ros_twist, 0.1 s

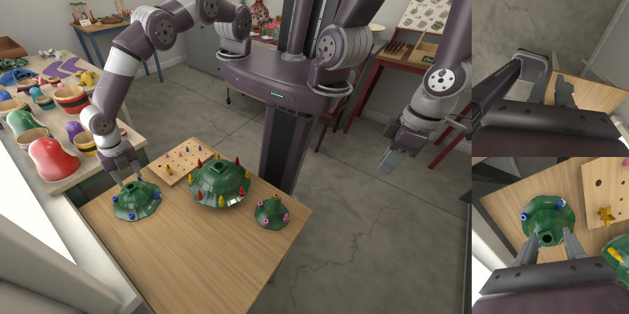R 580 -190 891, 0 0 -100, -99 13 0, 50. L 172 416 1051, 0 -1 -100, 99 11 0, 22. Base. Camera 695 363 1429, -55 -46 -70, -65 76 1

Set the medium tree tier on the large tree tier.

right_twist: {linear: {x: 0.026, y: 0.029, z: -0.021}, angular: {x: 0.02, y: 0.00, z: 0.37}}
right_gripper: {position: 0.050}
left_twist: {linear: {x: 0.000, y: 0.000, z: 0.000}, angular: {x: 0.00, y: 0.00, z: 0.00}}
left_gripper: {position: 0.022}
cmd_vel: {linear: {x: 0.000, y: 0.000}, angular: {z: 0.00}}
